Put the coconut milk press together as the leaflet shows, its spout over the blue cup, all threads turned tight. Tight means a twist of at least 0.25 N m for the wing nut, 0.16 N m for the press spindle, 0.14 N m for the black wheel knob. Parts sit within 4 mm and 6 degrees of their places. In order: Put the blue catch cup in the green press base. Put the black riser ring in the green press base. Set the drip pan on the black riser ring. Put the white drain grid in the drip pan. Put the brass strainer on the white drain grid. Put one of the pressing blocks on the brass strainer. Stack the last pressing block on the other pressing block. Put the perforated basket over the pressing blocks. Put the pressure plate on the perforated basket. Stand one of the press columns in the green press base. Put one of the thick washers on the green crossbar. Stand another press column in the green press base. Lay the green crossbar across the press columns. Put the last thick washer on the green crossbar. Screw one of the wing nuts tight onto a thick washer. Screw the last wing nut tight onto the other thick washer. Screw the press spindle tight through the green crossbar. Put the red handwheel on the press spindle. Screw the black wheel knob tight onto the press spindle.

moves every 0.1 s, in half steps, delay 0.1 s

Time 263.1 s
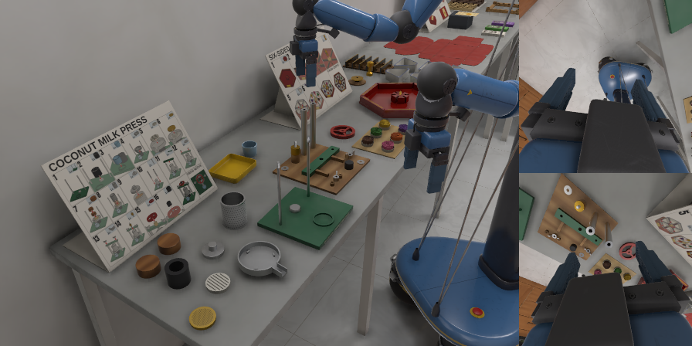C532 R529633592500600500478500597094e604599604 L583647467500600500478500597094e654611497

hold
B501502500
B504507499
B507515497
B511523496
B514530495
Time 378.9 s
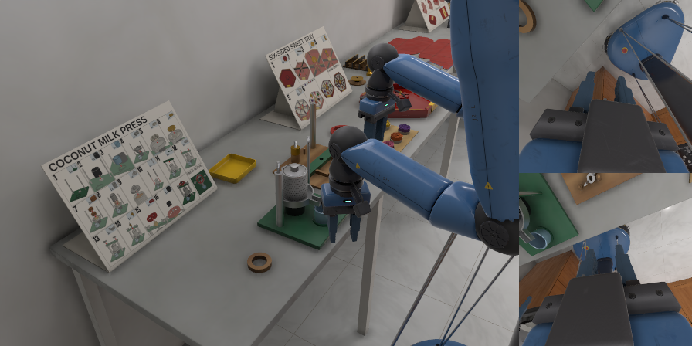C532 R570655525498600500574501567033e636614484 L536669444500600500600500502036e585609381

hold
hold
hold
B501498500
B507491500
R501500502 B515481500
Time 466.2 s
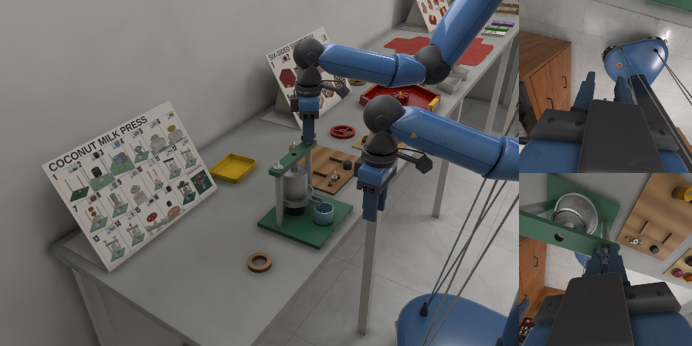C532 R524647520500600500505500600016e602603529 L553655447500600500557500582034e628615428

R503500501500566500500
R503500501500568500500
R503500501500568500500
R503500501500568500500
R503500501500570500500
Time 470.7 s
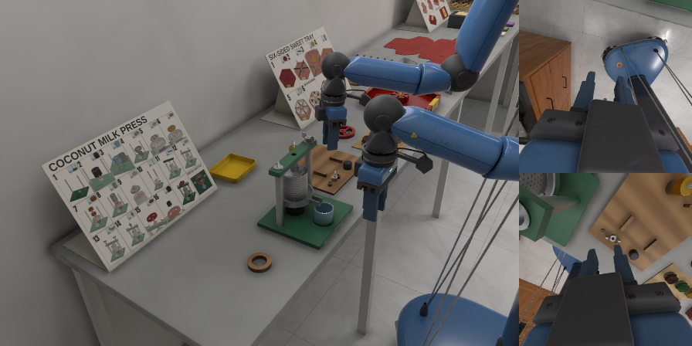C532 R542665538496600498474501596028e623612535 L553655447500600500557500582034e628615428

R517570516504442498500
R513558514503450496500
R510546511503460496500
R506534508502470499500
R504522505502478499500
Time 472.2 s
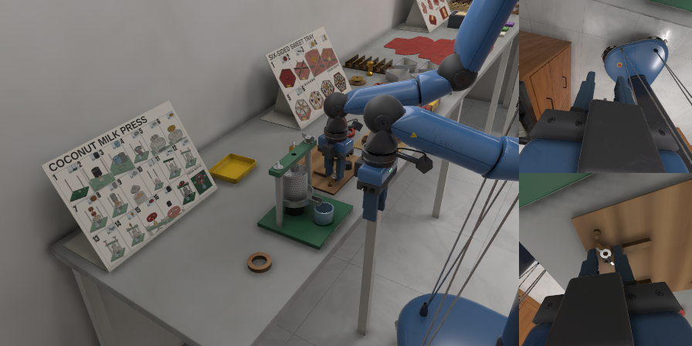C532 R546693542500600500427500568028e623612536 L553655447500600500557500582034e628615428

R500508500
R500502500
hold
R500498500498500501479
hold
R500500500500500500500
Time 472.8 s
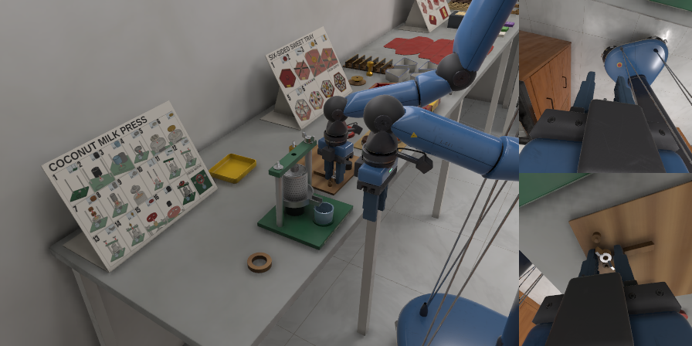C532 R546695542500600500427500568028e622611536 L553655447500600500557500582034e628615428

hold
hold
hold
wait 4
R500492500
R502480499500498500500
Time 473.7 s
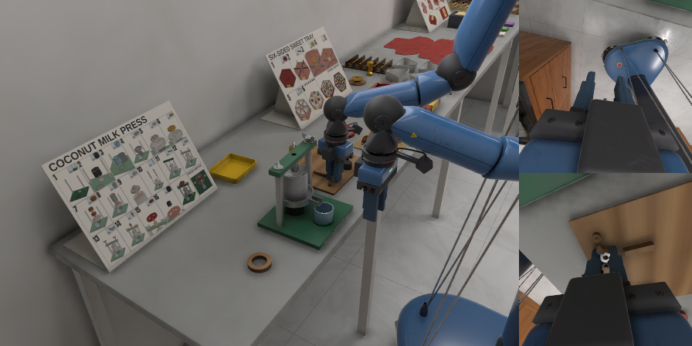C532 R546695542500600500427500568016e622611536 L553655447500600500557500582034e628615428

R501464493497488499500
R499448485495478498500
R499430470494464496500
R498418454491454495500
R495414444488452494500
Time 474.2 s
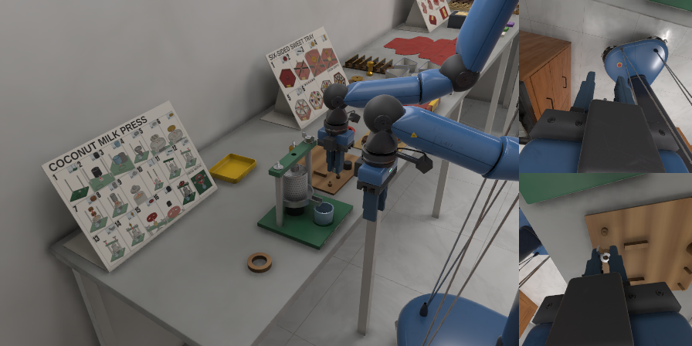C532 R546683539501600497416503554016e624612536 L553655447500600500557500582034e628615428

R494416441488452494500
R491420435488454494500
R486426429491454495500
R476436423494456496500
R468446420496458495500
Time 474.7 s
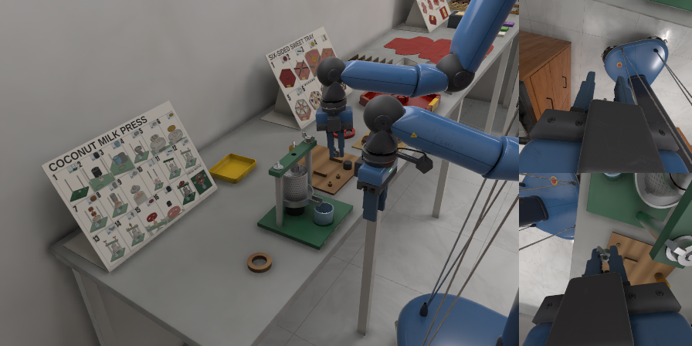C532 R544661522509599490401510512016e618610533 L553655447500600500557500582034e628615428

R456452423495460498500
R446452430496462500500
R437450439496464502500
R428448448496466506500
R424448457498470510500
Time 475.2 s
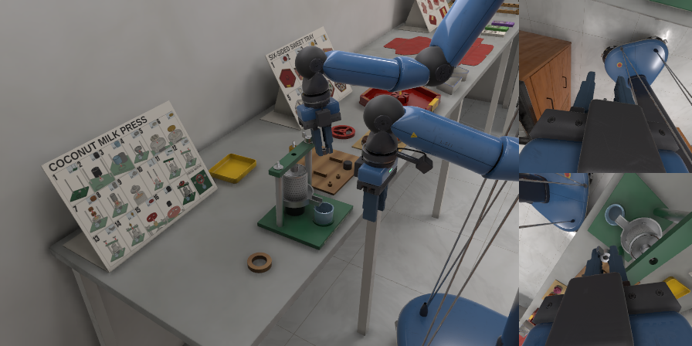C532 R531647502514599491404511473016e600601524 L553655447500600500557500582034e628615428

R423448464501472511500
R426454471503474512500
R433460477506476513500
R446472480506480513500
R455482484505482511500
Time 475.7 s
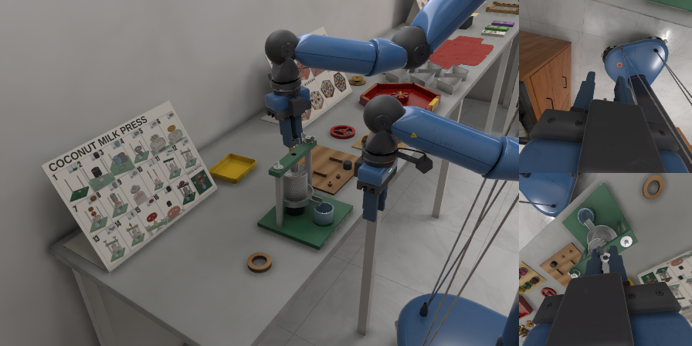C532 R511634492507600496414504449016e583586516 L553655447500600500557500582034e628615428

R470494492504486509500
R483502497503490507500
R495508498
R499508498
R502508499
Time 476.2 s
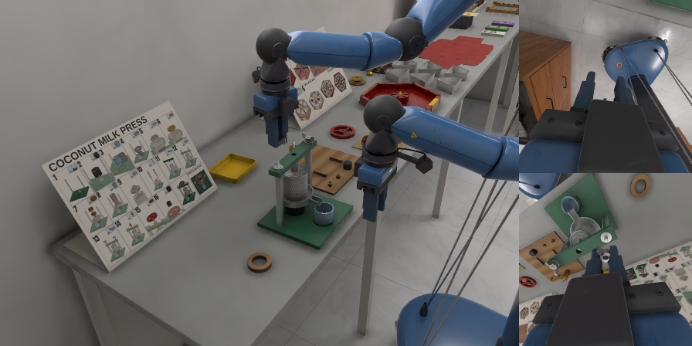C532 R503632489500600500421500439016e579581513 L553655447500600500557500582034e628615428

hold
R500502500
hold
hold
hold
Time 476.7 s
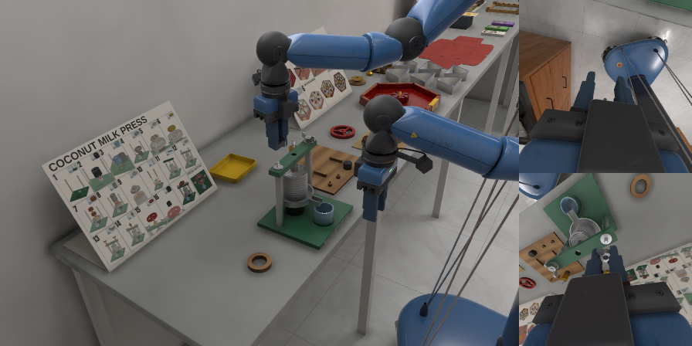C532 R503634489500600500421500439016e579581513 L553655447500600500557500582034e628615428

R500506500
R500516500
R500522500
R500526500
R499526498
R499524498
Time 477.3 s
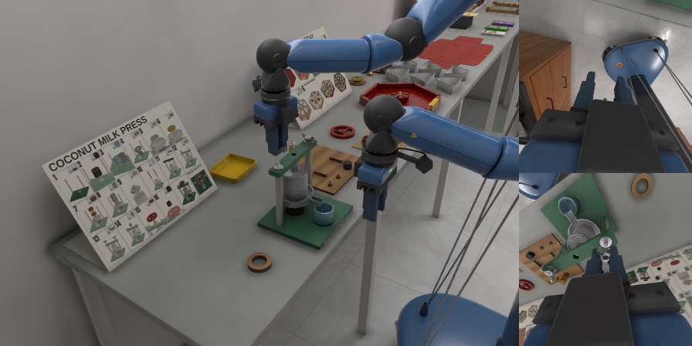C532 R503638489500600500421500439016e579581513 L553655447500600500557500582034e628615428

R500518500
R500512500
R500508500
R500506500
R500506500
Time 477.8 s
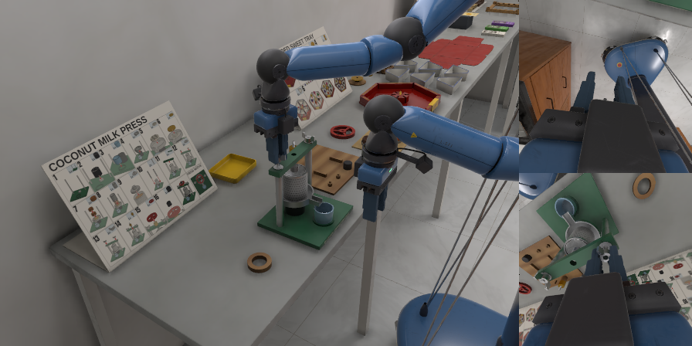C532 R503643489500600500421500439016e579581513 L553655447500600500557500582034e628615428

R502508499
R500506500
R500508500
hold
hold
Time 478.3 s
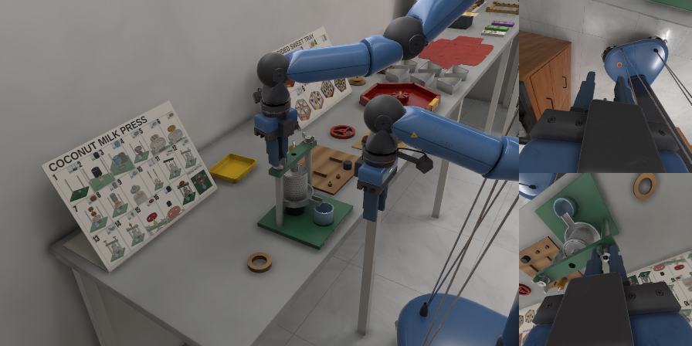C532 R503645489500600500421500439016e579580513 L553655447500600500557500582034e628615428

hold
R500502500
R500506500500508500500
R500504500500548500500
R500500500500592500500
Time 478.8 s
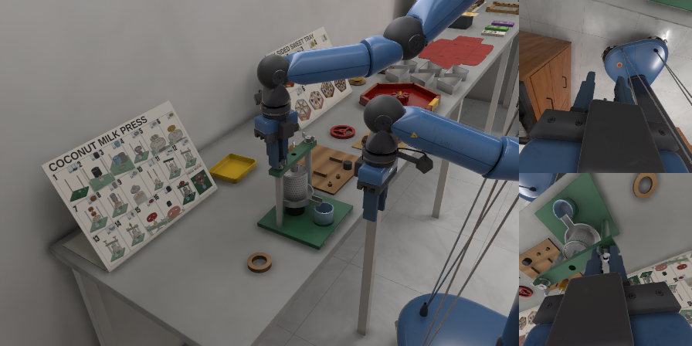C532 R503646489500600500416500445016e579580513 L553655447500600500557500582034e628615428

R500500500500610500500
R500500500500614500500
R499500498500614500500
R499500498502614499500
R499500498500614500500
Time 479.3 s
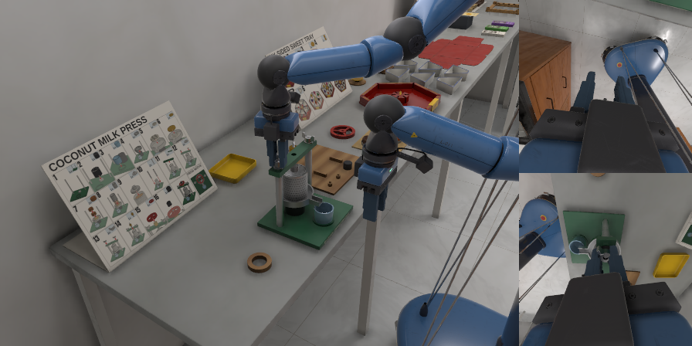C532 R503647489500600500411500545016e579581513 L553655447500600500557500582034e628615428

R500500500500614500500
R498500501500614500500
R499500498500614500500
R499500498500614500500
R499500498500614500500
